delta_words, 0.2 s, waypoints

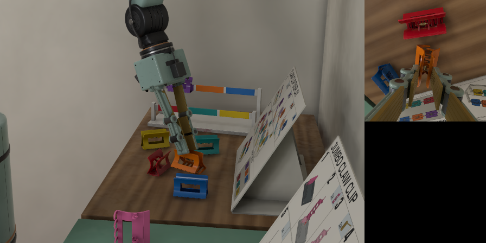R 16 515 1498, 31 92 -23, 63 -2 78, 25. Camera 1386, 0 29 96, 100 -1 0

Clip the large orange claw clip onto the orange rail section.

R up 50 away 20 cw 1 tipleft 1 close 1
